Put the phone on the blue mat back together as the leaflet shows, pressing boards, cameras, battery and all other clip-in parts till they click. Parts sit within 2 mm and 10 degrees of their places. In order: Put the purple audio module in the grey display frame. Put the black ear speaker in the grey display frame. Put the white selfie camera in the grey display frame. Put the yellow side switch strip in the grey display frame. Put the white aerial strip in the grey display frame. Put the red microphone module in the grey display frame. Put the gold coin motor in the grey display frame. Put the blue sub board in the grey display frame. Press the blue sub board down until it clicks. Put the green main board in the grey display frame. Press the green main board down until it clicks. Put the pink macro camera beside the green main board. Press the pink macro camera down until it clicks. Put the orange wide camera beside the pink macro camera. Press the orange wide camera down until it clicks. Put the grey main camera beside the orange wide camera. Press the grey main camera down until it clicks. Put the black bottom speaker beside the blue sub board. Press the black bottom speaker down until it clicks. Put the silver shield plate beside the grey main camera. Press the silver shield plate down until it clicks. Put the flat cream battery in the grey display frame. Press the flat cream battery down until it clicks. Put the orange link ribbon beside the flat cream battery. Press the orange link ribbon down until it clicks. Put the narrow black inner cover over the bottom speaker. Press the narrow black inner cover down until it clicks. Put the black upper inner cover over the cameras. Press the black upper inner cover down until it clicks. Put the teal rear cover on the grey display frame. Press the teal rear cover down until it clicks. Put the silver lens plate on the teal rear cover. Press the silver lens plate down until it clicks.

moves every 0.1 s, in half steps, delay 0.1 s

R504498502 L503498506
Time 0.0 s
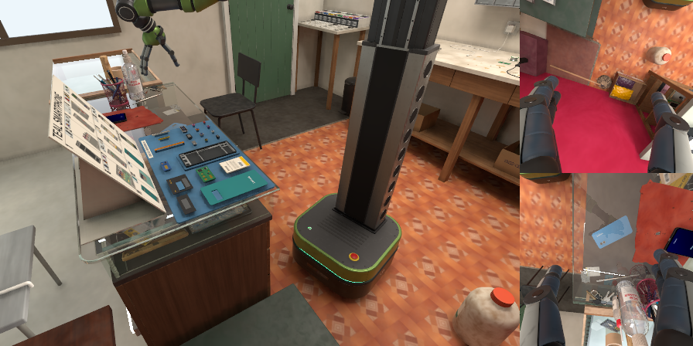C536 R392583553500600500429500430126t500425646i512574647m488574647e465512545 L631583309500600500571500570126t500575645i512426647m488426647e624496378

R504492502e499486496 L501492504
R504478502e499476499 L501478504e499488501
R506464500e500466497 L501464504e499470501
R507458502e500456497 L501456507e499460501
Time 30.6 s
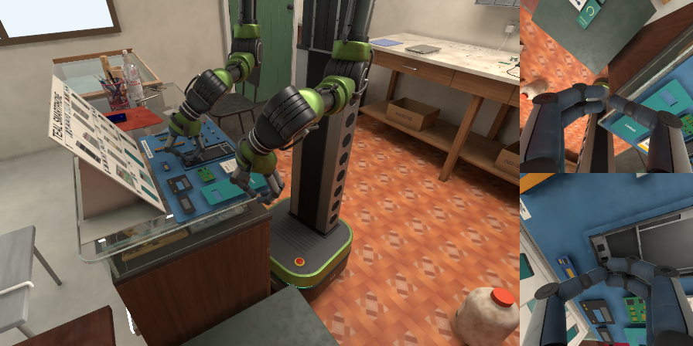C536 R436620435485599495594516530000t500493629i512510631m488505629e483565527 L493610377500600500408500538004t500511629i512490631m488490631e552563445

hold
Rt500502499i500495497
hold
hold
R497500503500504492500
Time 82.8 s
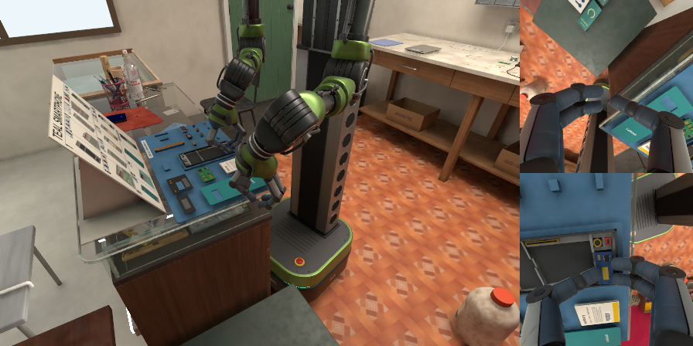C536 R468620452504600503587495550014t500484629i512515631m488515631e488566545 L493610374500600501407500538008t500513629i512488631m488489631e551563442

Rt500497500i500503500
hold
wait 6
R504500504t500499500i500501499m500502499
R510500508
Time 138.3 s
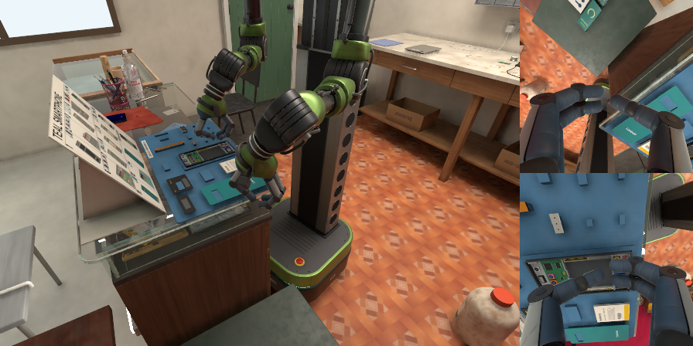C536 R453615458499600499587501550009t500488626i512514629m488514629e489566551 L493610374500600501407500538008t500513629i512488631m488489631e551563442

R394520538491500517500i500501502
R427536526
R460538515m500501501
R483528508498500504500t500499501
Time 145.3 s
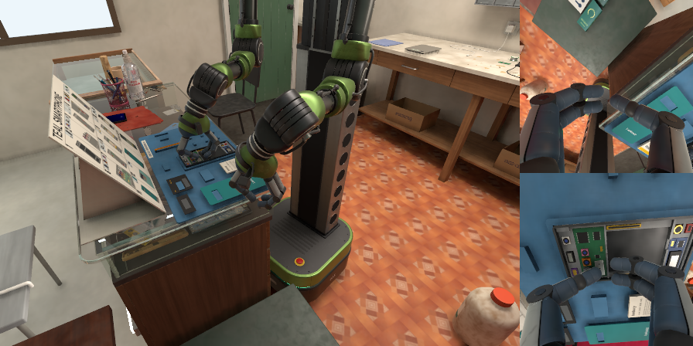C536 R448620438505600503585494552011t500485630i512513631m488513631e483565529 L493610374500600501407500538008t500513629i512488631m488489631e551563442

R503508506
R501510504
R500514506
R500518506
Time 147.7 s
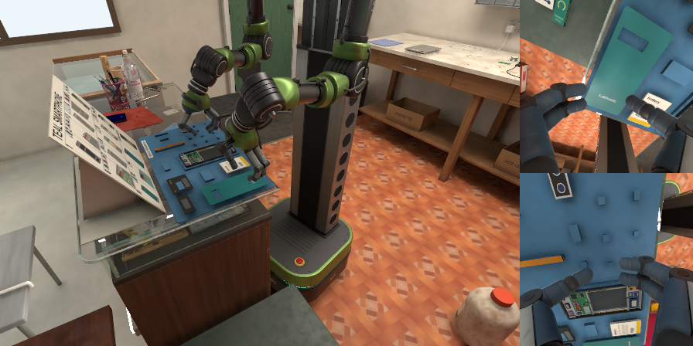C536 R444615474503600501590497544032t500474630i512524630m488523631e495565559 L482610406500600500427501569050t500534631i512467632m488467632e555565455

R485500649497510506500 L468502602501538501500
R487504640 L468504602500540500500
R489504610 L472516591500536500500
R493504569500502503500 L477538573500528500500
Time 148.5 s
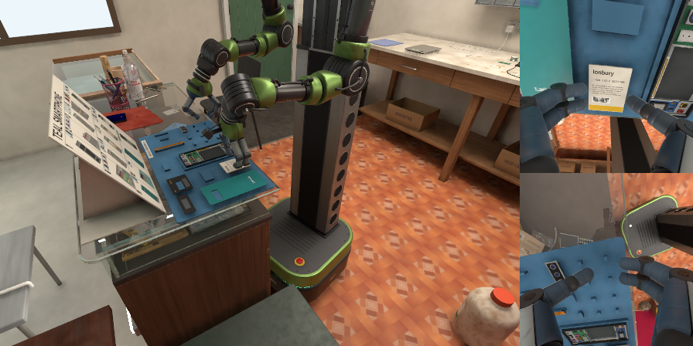C536 R440616500500600499592500540031t500475630i512524630m488523631e513558573 L475618428501600500450500587050t500534631i512467632m488467632e556566459

hold
hold
hold
hold
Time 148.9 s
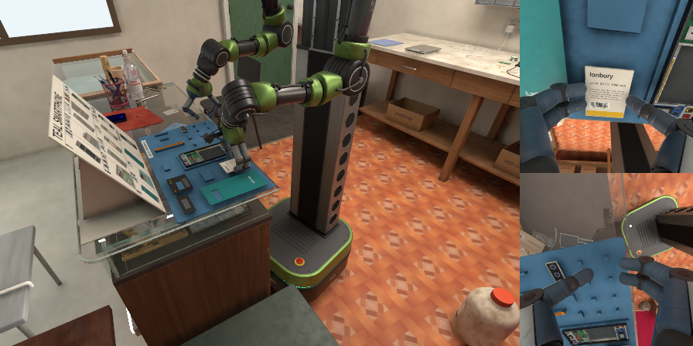C536 R440616500500600500592500540031t500475630i512524630m488523631e513558573 L475620428500600500450500587050t500534631i512467632m488467632e556566459

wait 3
L503502500
L501504499t500496499i500504499m500504499
Lt500495499i500505499m500505499
Li500499500m500500499
Li500499500m500499500
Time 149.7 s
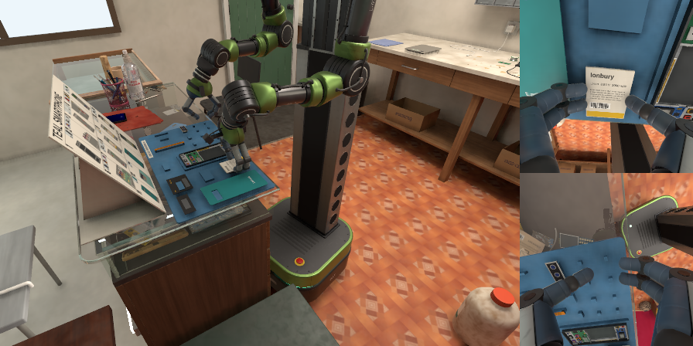C536 R440616500500600500592500540031t500475630i512524630m488523631e513558573 L475621428500600500450500587047t500532630i512468632m488468631e556566459

Lt500495500
Lt500499500i500501500m500501500
Lt500497498i500503499m500503499
R503498500 L504504499t500497498
Lt500496499
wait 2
L495480507
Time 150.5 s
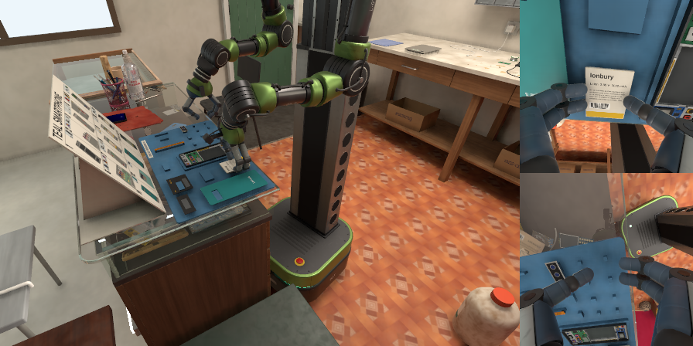C536 R440616500500600500592500540031t500475630i512524630m488523631e513558573 L475621428500600500450500587045t500530629i512468631m488468631e556566459

L485460516
L457456542
L430466569
L409484591
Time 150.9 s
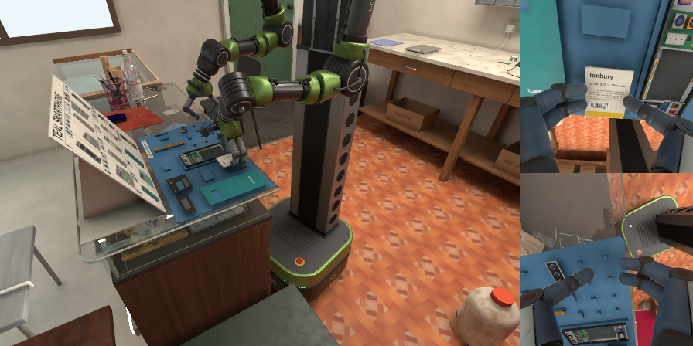C536 R441616500500600500592500540031t500475630i512524630m488523631e513558573 L470615433500600500450500587045t500530630i512468631m488468631e554565459

L404496593
L421516577
L447532554
L473530530
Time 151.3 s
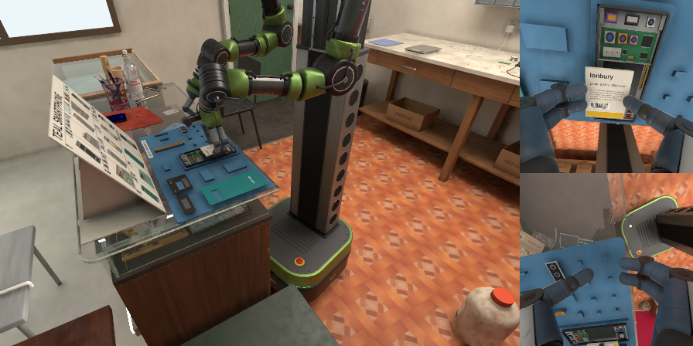C536 R440616500500600500592500540031t500475630i512524630m488523631e513558573 L456617445501600500450501587045t500530630i512468631m488468631e546564458

L491520514
hold
hold
hold
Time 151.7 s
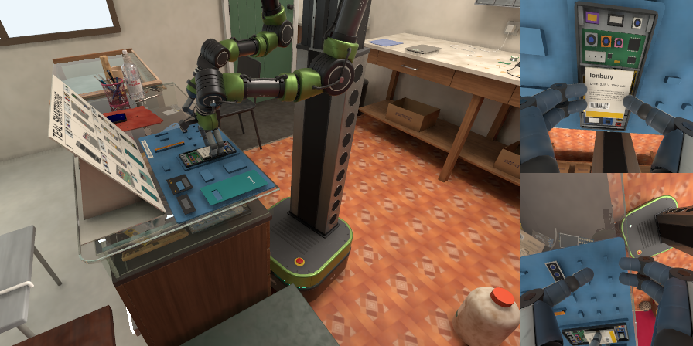C536 R441616500500600500592500540031t500475630i512524630m488523631e513558573 L455619447500600500450500587045t500530630i512468631m488468631e546564458

hold
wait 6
L503496500
hold
hold
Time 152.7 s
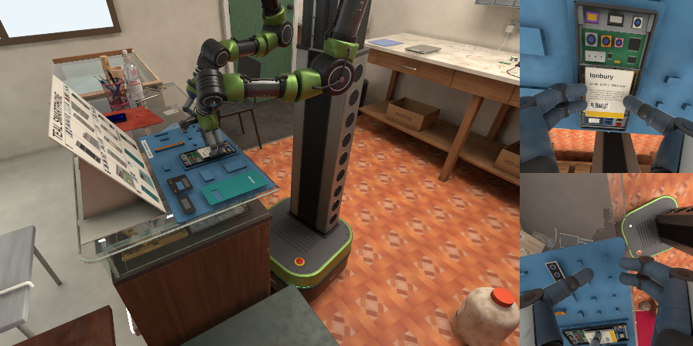C536 R440616500500600500592500540031t500475630i512524630m488523631e513558573 L455619447500600500450500587045t500530630i512468631m488468631e546564458

hold
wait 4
L503502503
L503504503501500501500
L503506503
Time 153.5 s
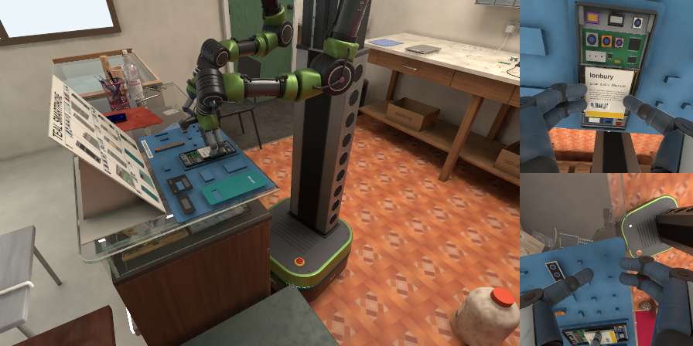C536 R440616500500600500592500540031t500475630i512524630m488523631e513558573 L455620447500600500450500587045t500530630i512468631m488468631e546564458

hold
hold
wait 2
Lt500498499i500501500m500501500
Lt500501500i500501500m500501500
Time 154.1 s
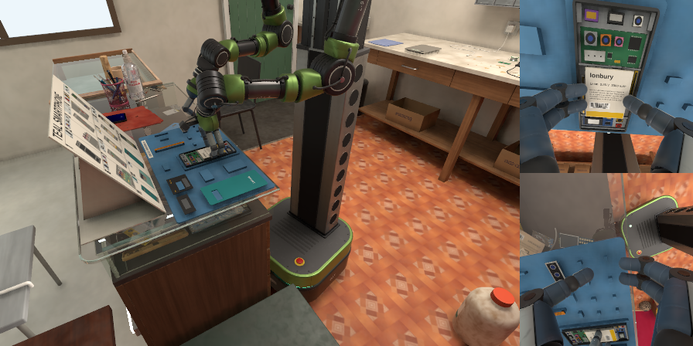C536 R440616500500600500592500540031t500475630i512524630m488523631e513558573 L455620447499600501450499587045t500530630i512468631m488468631e546564458

Lt500502500i500498502m500498502
Lt500503500i500497504m500497504
Lt500504502i500498502m500498502
Li500500499
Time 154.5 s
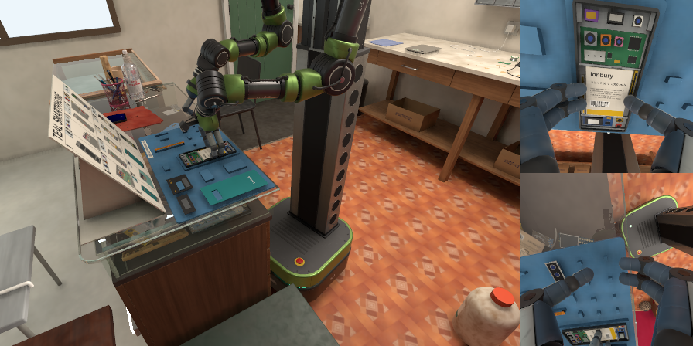C536 R440616500500600500592500540031t500475630i512524630m488523631e513558573 L455620447499600501450499587048t500532630i512467633m488467633e546564458

Li500500499m500500499
hold
Lm500500499
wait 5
L501496501t500498500i500501500m500501500
L503494500t500495498i500503499m500504499
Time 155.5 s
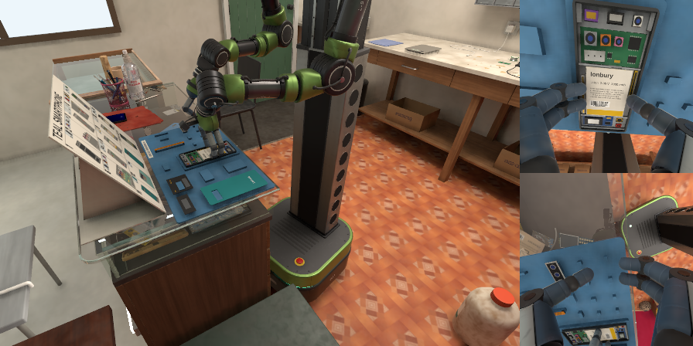C536 R440616500500600500592500540031t500475630i512524630m488523631e513558573 L455620447499600501450499587051t500535632i512467633m488467632e546564458

L506494495497500500500t500492497i500506498m500506498
L510496488494500497500t500491497i500506498m500507498
L517498477492500494500t500503499i500499499m500498499
L520498471488500492500m500496500
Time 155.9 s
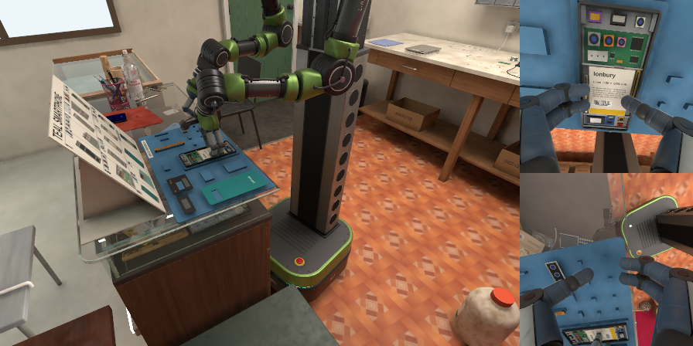C536 R440616500500600500592500540031t500475630i512524630m488523631e513558573 L456620446501600498450502587038t500527629i512472631m488472630e546564458

L520498471489500494500t500506501i500496500
L517500477490500495500
L512504486494500497500
L507508493
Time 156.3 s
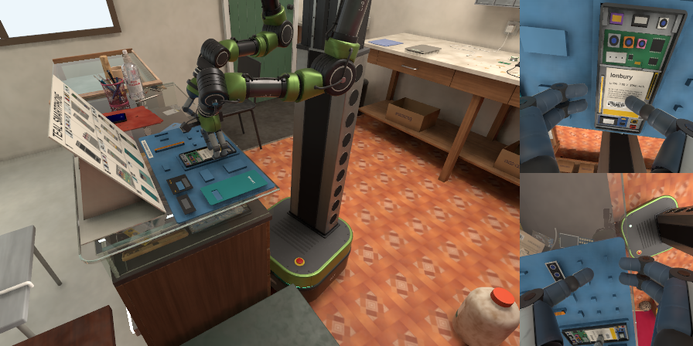C536 R440616500500600500592500540031t500475630i512524630m488523631e513558573 L458620442503600494450507586047t500533630i512468631m488468630e546564458

L504512502
L504514504
L504518504
L507522505t500502501
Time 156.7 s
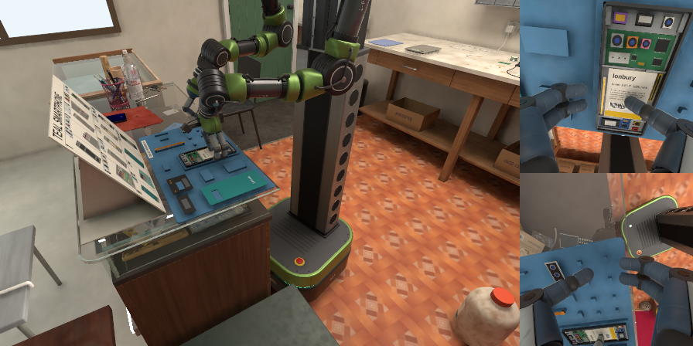C536 R441616501500600500592500540031t500475630i512524630m488523631e513558573 L458621442503600493450508586046t500531628i512468631m488468631e547564458

L507522505
Lt500504503
hold
Lt500506504
Lt500507505
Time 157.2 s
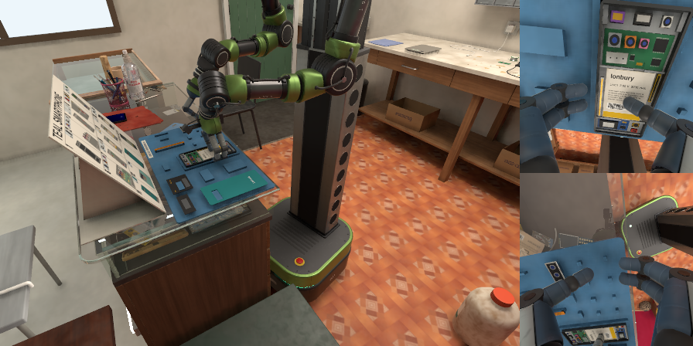C536 R441616501500600500592500540031t500475630i512524630m488523631e513558573 L458621442502600494450506586044t500530627i512468631m488468631e547564458

hold
L507510499t500508506
L507498496t500509506
L504484496t500509506
L500474497t500509505
L484468506499500499500t500492500i500508500m500508500
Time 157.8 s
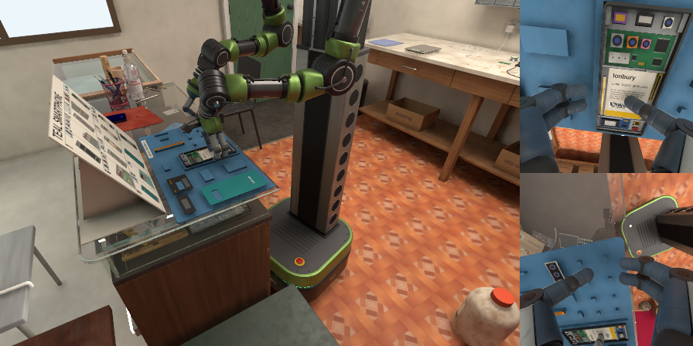C536 R441616500500600500592500540031t500475630i512524630m488523631e513558573 L458620441503600494450507586048t500533631i512468631m488468631e547564458

L461468517501500501500t500487497i500512500m500512500
L441474527506500503500i500512500m500512500
L425484533510500505500t500493498i500512500m500512500
L416492536511500506500t500494499i500505500m500505500
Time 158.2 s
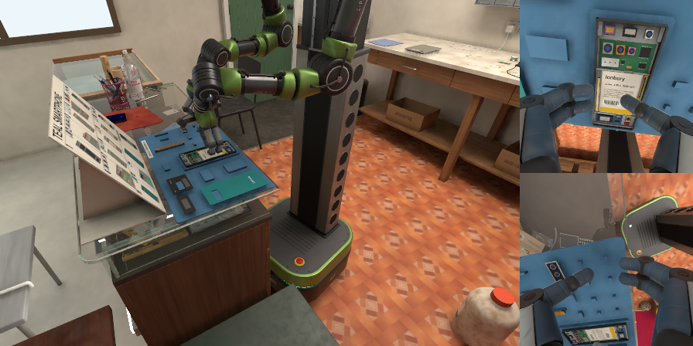C536 R441616500500600500592500540031t500475630i512524630m488523631e513558573 L452615444503600495450506586028t500525630i512479631m488479631e540563457

L412496537512500508500t500494500i500505500m500505500
L412498537512500508500t500495500i500503500m500503500
L412498537511500509500t500495500i500503500m500503500
L412498537511500509500t500498499i500502499m500502499
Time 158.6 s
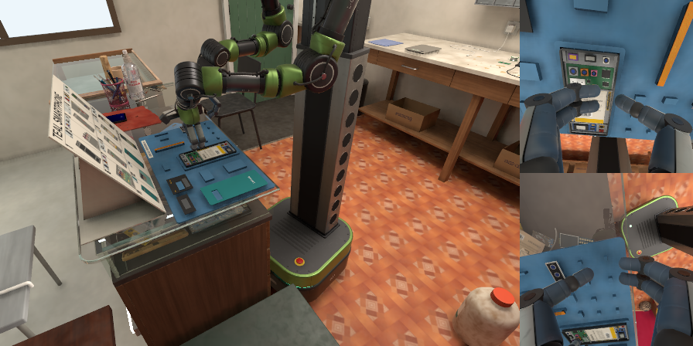C536 R440616500500600500592500540031t500475630i512524630m488523631e513558573 L438615449500600501450499587016t500518630i512485631m488485631e529559455

L413498536511500509500t500493496i500506497m500505497
L418504534511500506500t500498499i500502499m500502499
L426516532508500506500t500495498i500504499m500503499
L444526524507500505500t500501502i500498502m500498502
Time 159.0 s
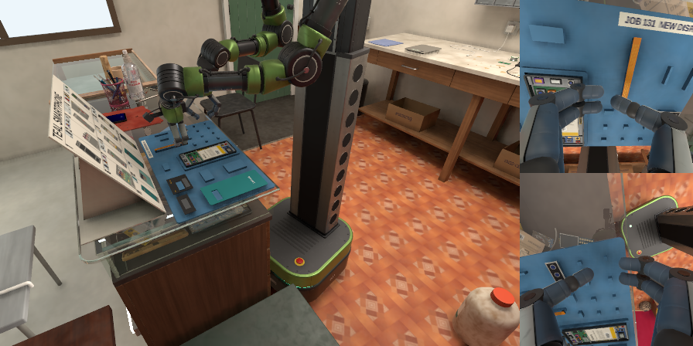C536 R440616500500600500592500540031t500475630i512524630m488523631e513558574 L424615455496600507450492586008t500513628i512489629m488489629e518554454

L468534516
L487530506i500497501
hold
hold
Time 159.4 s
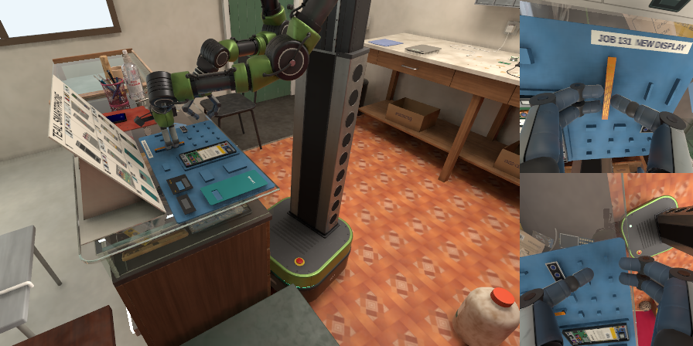C536 R440616500500600500592500540031t500475630i512524630m488523631e513558574 L418620458495599509450490586010t500514629i512487631m488487631e513551454

hold
hold
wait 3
Lt500495500i500505500m500505500
hold
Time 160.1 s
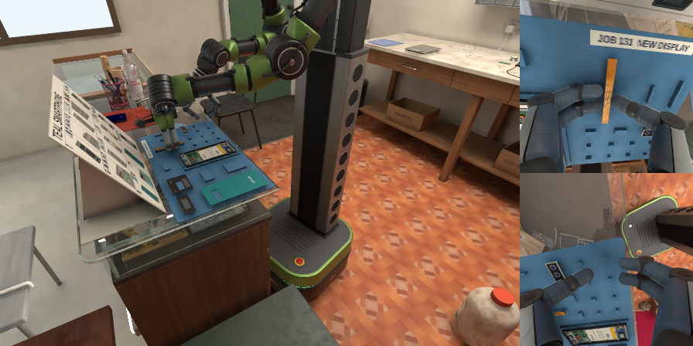C536 R440616500500600500592500540031t500475630i512524630m488523631e513558574 L418621458495599509450489586010t500514629i512487631m488487631e513551454

Lt500495500i500505500m500505500
Lt500495500i500505500m500505500
Lt500495500i500505500m500501500
Lt500499499i500501499m500501499
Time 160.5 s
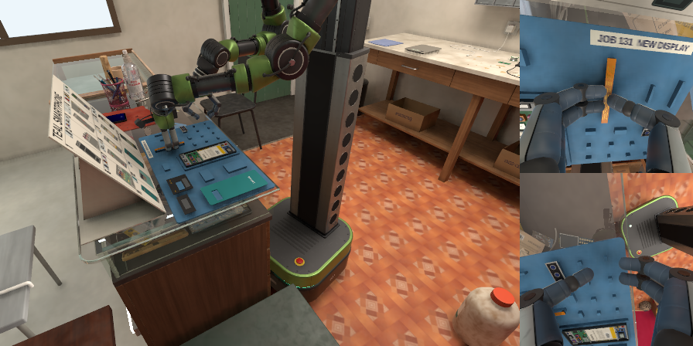C536 R440616500500600500592500540031t500475630i512524630m488523631e513558574 L418621457495599509450489586000t500508629i512492631m488492631e513551454

L504492502t500499498m500502498
L510474499
L533462494t500497499i500503499m500504499
L570462485
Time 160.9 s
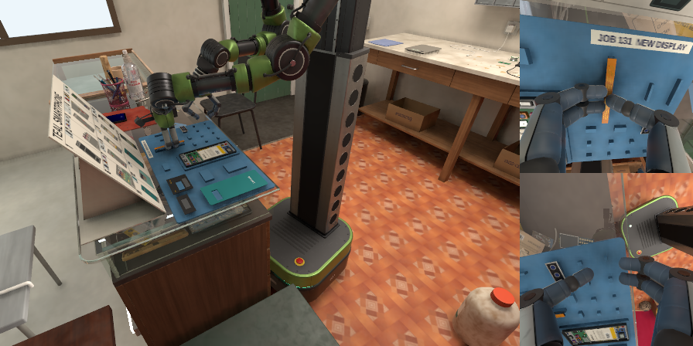C536 R440616500500600500592500540031t500475630i512524630m488523631e513558574 L419618457495599509450489586000t500508629i512492630m488493630e515552454

L606474477
L630486471
L639496465
L640502467
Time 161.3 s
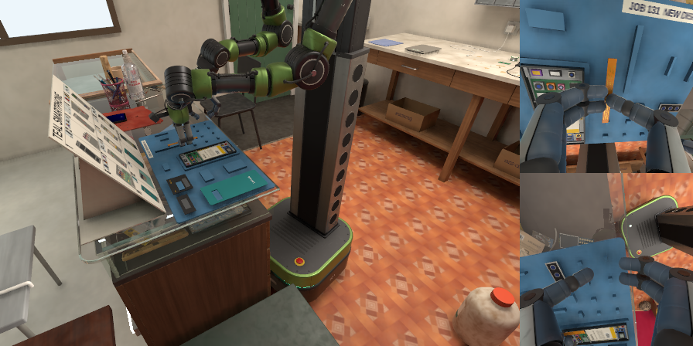C536 R440616501500600500592500540031t500475630i512524630m488523631e513558574 L434615454494599509450489586000t500508630i512493631m488493631e527558455

L622512470
L590528480
L554534488499502499500
L527526494
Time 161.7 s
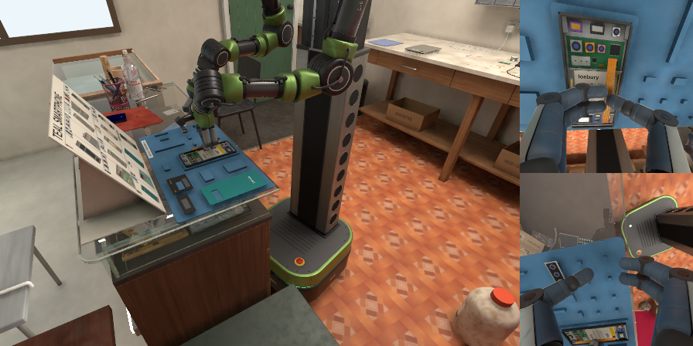C536 R441616500500600500592500540031t500475630i512524630m488523631e513558573 L453618449494599509450489586000t500508630i512493631m488493631e546564458

L511514498
hold
hold
hold
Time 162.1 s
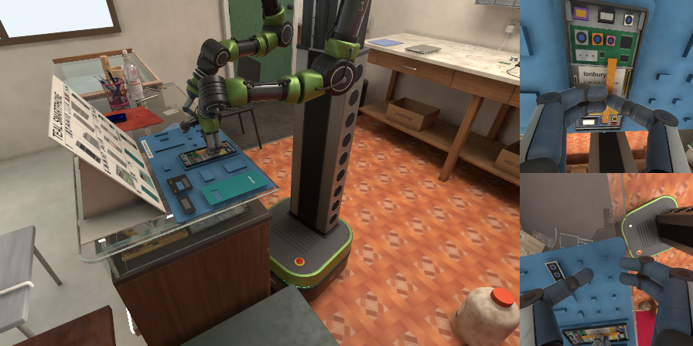C536 R440616500500600500592500540031t500475630i512524630m488523631e513558573 L454620449495599509451490587000t500508630i512493631m488493631e547564458

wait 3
L503500500506500503500
L504500499510498505500
L504500499510498505500
hold
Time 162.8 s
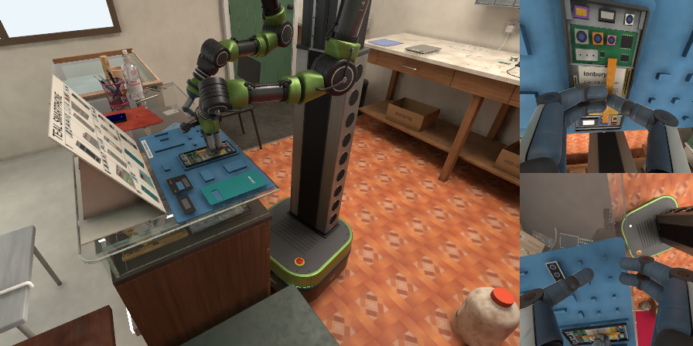C536 R440616500500600500592500540031t500475630i512524630m488523631e513558573 L454620449493599512451486586000t500508630i512493631m488493631e547564458

hold
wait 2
L503504500
L503508500
L504508502t500499498i500500499m500500499
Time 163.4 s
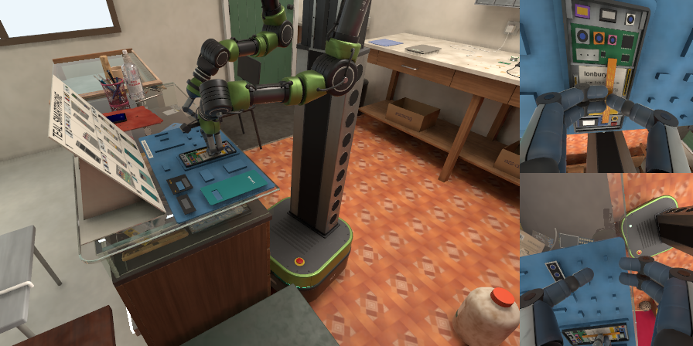C536 R440616500500600500592500540031t500475630i512524630m488523631e513558573 L454621449492599513451485586000t500508630i512493631m488493631e547564458

Lt500504499i500496499m500496499
Lt500506500i500493500m500493500
Lt500507501i500493501m500492501
L503502500i500493501m500493501
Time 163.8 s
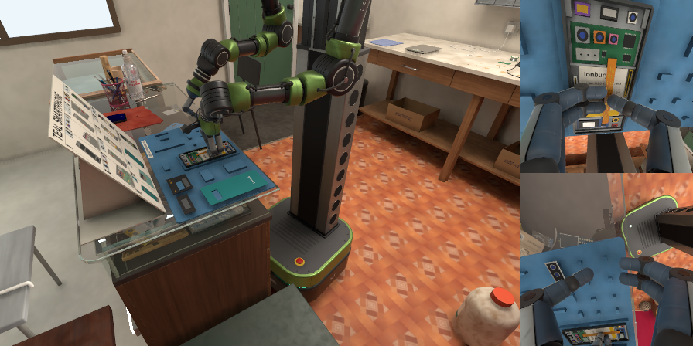C536 R440616500500600500592500540031t500475630i512524630m488523631e513558573 L454621449492599513451485586005t500512629i512490629m488490629e547564458

Lt500502500i500494502m500494502
Li500494502m500495502
Lm500495503
L501498499i500495503
L501494499i500495503m500495503
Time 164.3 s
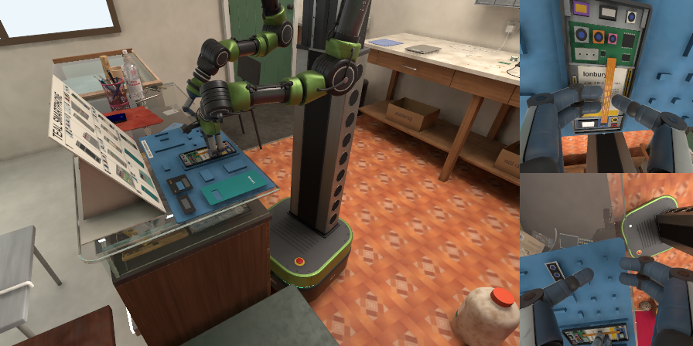C536 R440616501500600500592500540031t500475630i512524630m488523631e513558573 L454621449492599513451485586011t500515630i512487629m488487629e547564458

L501494499
hold
hold
Li500499501m500499501
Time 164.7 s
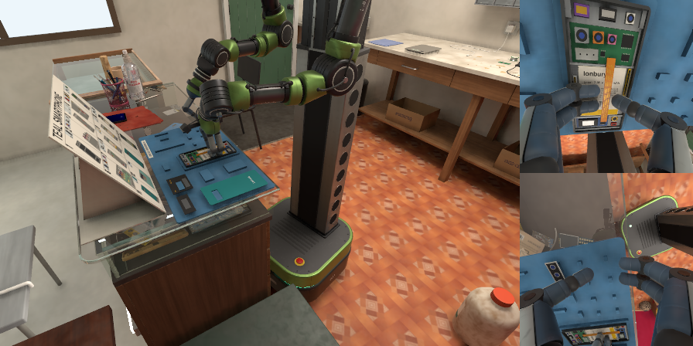C536 R440616500500600500592500540031t500475630i512524630m488523631e513558573 L454620449493599513450485586015t500515630i512483632m488483632e547564458

Li500500501
Lm500500501
Li500501500m500501500
Li500502500
Lm500502499
Li500502499
Lm500502499
Li500501499
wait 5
L501494501
L503490500
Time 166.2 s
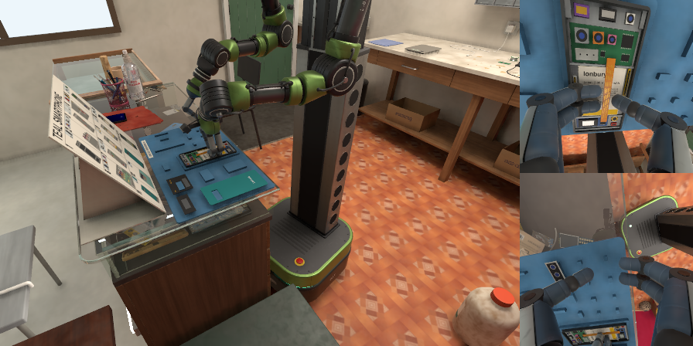C536 R440616500500600500592500540031t500475630i512524630m488523631e513558573 L454621449492599513451485586012t500515630i512486631m488486631e547564458

L503490500496500498500
L504494499490502495500
L504498496481502491500
L505498493474502486500
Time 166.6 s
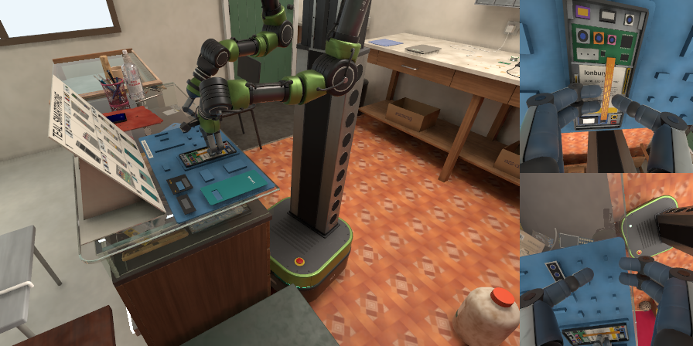C536 R440616500500600500592500540031t500475630i512524630m488523631e513558573 L454620448494599511451488586012t500515630i512486631m488486631e547564458

L506500492470502484500
L506500492468502483500
L507500493472500485500
L504500496481500488500
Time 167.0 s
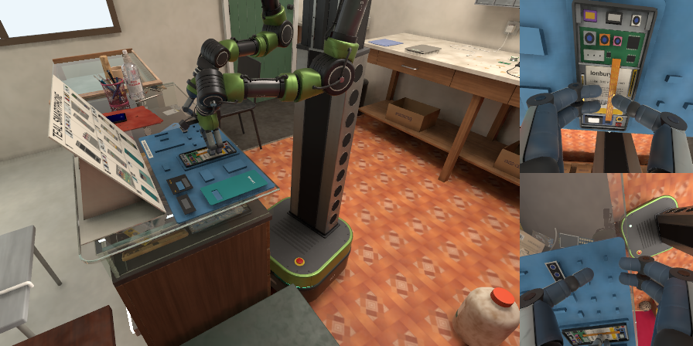C536 R440616500500600500592500540031t500475630i512524630m488523631e513558573 L455620447502600495451506587012t500515630i512486631m488486631e545564459

L504502499488500492500
L503506500
L504510502
L504514504
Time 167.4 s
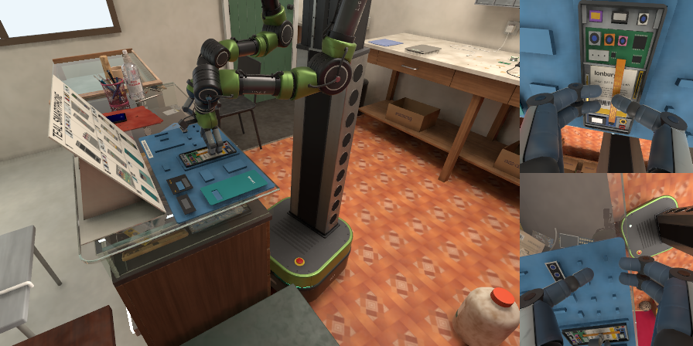C536 R440616500500600500592500540031t500475630i512524630m488523631e513558573 L455620446507599488452514587012t500515629i512486631m488486631e544564459

L504518504
L507520505
Lt500503503
L507516502
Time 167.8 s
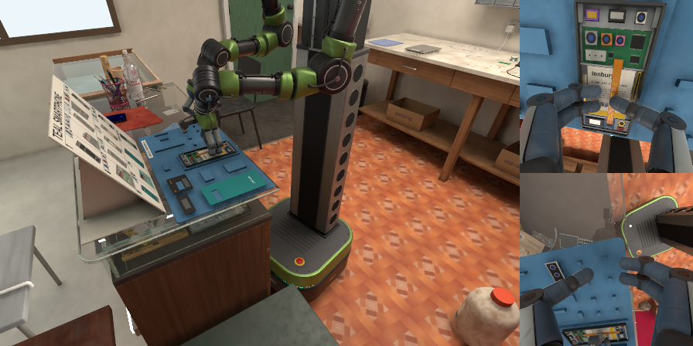C536 R441616501500600500592500540031t500475630i512524630m488523631e513558573 L455621447506599488452514586009t500512626i512486631m488486631e544564459

Lt500505505
Lt500506506
L510514499t500507507
Lt500508507
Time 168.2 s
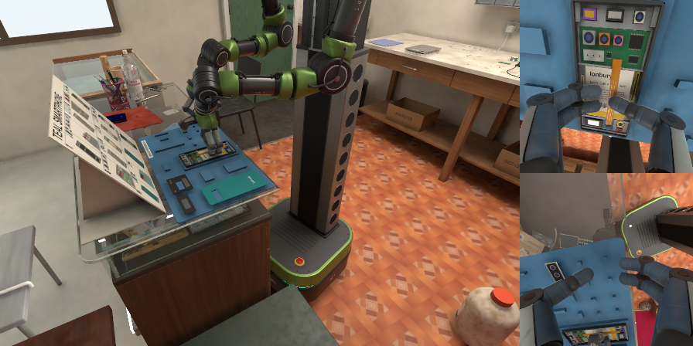C536 R440616501500600500592500540031t500475630i512524630m488523631e513558573 L455621447506599488452514586008t500511626i512486631m488486631e544564459

L509508498t500509507
L507496493t500510507
R502496487 L508476490t500510508
R503488465 L508450490t500510507
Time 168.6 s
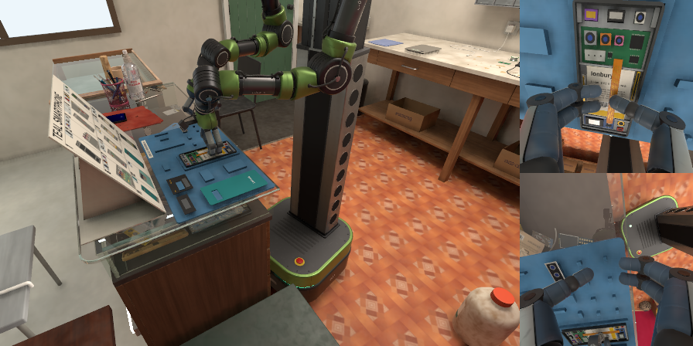C536 R441616501500600500592500540031t500475630i512524630m488523631e512558573 L455621447506599488452514586011t500514629i512486631m488486631e544564459

R506484429 L515438472501494501500
R508488396500498500500 L532438441503480503500t500499498
R510494369 L551456405504468504500t500494496
R511496355500496503500 L565474381505462506500t500494495
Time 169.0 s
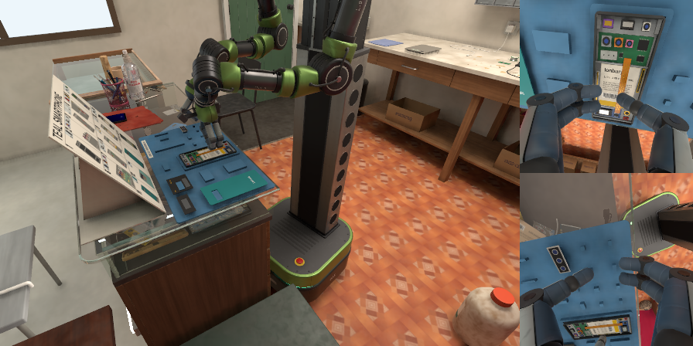C536 R441614490500600500591500541031t500475630i512524630m488523631e502562568 L458612441506599489447513584018t500521633i512486631m488486631e546564458

R513496348 L573490369505460506500t500496497
R513498348499494501500 L574496365505460506500
R514498349499494501500 L574498365505458506500
R513498351497494503500 L573498366504458507500
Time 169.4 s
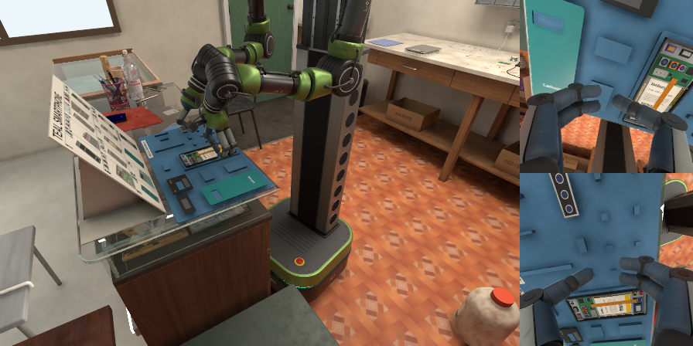C536 R442614466499600500590501543031t500475630i512524630m488523631e490566551 L468610421505600494430508571013t500516630i512486631m488486631e552565456

R513498351 L571498367504458507500
R511498349497496503500 L571500367503460506500
R511498349499496501500 L573500366504460504500
R510496350499494501500 L573500366504460504500
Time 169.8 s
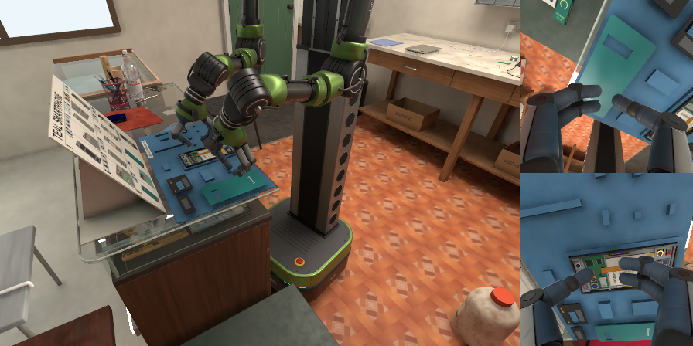C536 R444614445497600499590503545031t500475630i512524630m488523631e485566536 L478610402502600498417503556013t500516630i512486631m488486631e553565454

R510496350497494503500 L571500370504466504500
R511496352 L565498378
R511498352497496503500 L553498403
R511498352497496503500 L532496441
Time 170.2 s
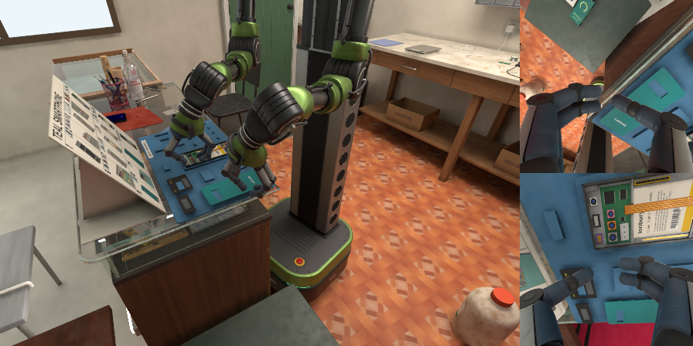C536 R445614418496600499588504547031t500475630i512524630m488523631e481559509 L490610379499600501408499538013t500516630i512486631m488486631e552563444

R510500353
R510504353497496500500
R508518379
R505538417497498500500
